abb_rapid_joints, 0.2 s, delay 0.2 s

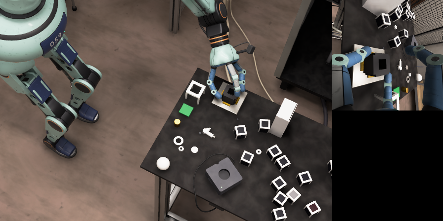R joints -22 61 79 88 -53 21, 666 80 67, 61 -58 -53, -42 -81 41, 75, tips 0 -45 147, 41 24 147, -38 23 146. Torso joints 281. Base. Camera 836 -765 1594, -19 40 -90, 89 46 2
MoveAbsJ [-22.3,61.4,78.6,88.3,-52.9,21.1], vmax, fine, tool0;
g_MoveTo 75.0;
Set_thumb [0.0,-44.9,146.8];
Set_index [41.0,23.6,146.6];
Set_middle [-38.0,22.8,146.4];
Set_torso [280.6];
Set_base [0.0,0.0,0.0];

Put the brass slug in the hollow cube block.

MoveAbsJ [-21.2,56.0,86.5,80.5,-49.5,24.6], vmax, fine, tool0;
g_MoveTo 76.1;
Set_thumb [0.0,-46.8,146.9];
Set_index [39.6,23.0,146.6];
Set_middle [-39.6,23.5,146.4];
Set_base [0.0,0.1,0.0];
